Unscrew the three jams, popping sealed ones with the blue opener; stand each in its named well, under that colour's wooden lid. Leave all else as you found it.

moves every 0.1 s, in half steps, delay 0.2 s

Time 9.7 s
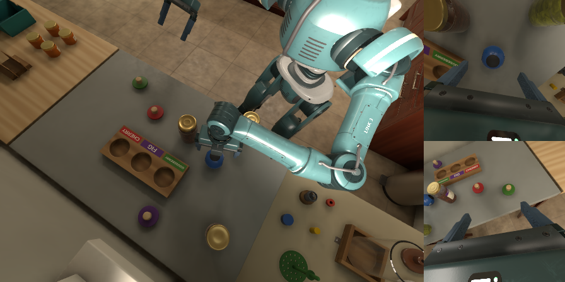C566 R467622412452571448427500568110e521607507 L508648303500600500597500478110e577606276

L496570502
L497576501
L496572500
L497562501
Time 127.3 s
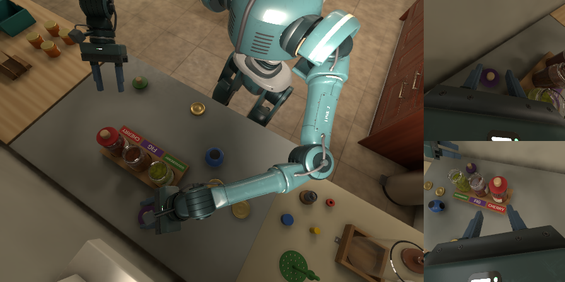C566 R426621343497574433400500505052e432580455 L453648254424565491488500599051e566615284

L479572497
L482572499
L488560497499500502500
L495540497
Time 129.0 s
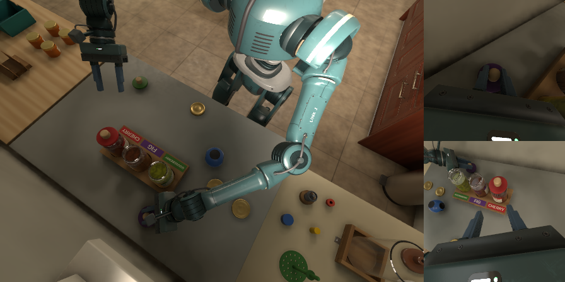C566 R426621343497574433400500505052e432580455 L448669254424564490487500599025e558624290

L502490501
L502474501
L501446505500502500500
L503420515500506500500
L506406525500512500500
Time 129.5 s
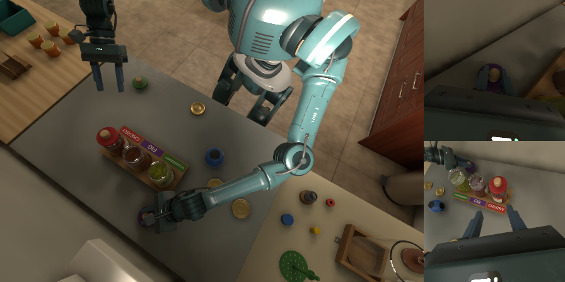C566 R426621343497574433400500505052e432580455 L449665254424564490487500599024e559623289

L508402535500516500500
L509406544500518500500
L513414556501522498500
L516428572500528500500e519472488
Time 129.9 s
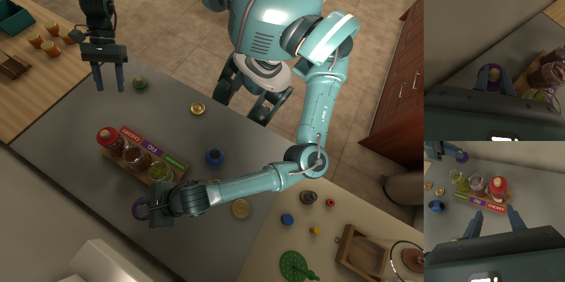C566 R426621343497574433400500505052e432580455 L450645260423564497496501600024e563615285

L520446586500534500500e519480490
L524468593500536500500
L523484595502536501500
L522496582503532499500
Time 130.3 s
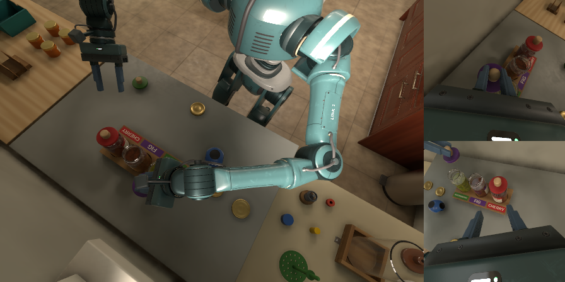C566 R426621343497574433400500505052e432580455 L454631277425564513518501598024e568609282

L516502560501522498500
L508502535500512500500
L504500514500506500500
L501500503
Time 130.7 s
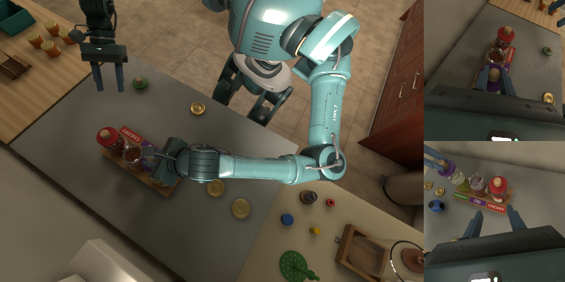C566 R426621343497574433400500505052e432580455 L458629291429565528536500593024e570610282

hold
hold
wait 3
L483500506
L461502515
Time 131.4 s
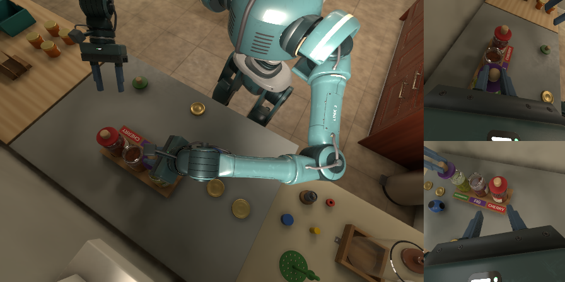C566 R426621343497574433400500505052e432580455 L458630293430565529539500592024e570610282

R500500500 L435504524
L417508531
L423520529
L441532521
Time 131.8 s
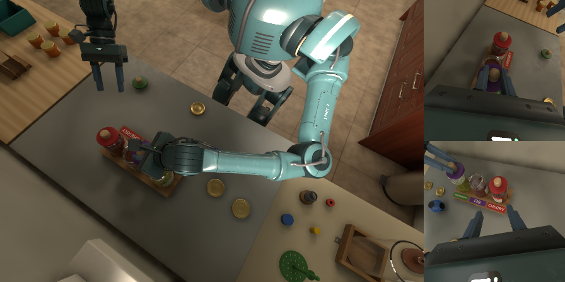C566 R426621343497574433400500505052e432580455 L450630296430565530539500592024e562610284

L468530511
L489520503
L501514498
L503514499
